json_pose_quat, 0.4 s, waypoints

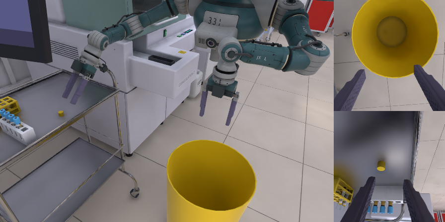R 517 -384 817, 63 -13 -77, 21 98 0, 46. L 342 102 822, 0 0 -100, 0 100 0, 80. Camera 937 233 1250, -72 -38 -58, -49 87 5
{"right": {"position": [0.517, -0.384, 0.817], "rotation": [0.340, 0.099, 0.935, -0.034], "gripper": 0.046}, "left": {"position": [0.342, 0.102, 0.822], "rotation": [0.000, 0.000, 1.000, 0.000], "gripper": 0.080}}

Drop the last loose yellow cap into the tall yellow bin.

{"right": {"position": [0.524, -0.408, 0.818], "rotation": [0.342, 0.104, 0.933, -0.039]}, "left": {"position": [0.342, 0.103, 0.823]}}
